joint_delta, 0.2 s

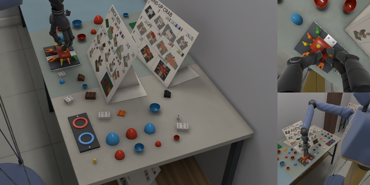R joints 95 13 -121 112 -59 -6 -95, 593 44 883, 0 2 -100, 20 -98 -2, 12, tips 0 -16 174, 15 18 178, -15 18 179. Torso joints 822. Base. Camera -355 -1361 1999, 55 51 -66, 68 -73 1

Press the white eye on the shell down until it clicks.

R492493493490497496499505t500495503i500500501m500500500 T499 B500500500
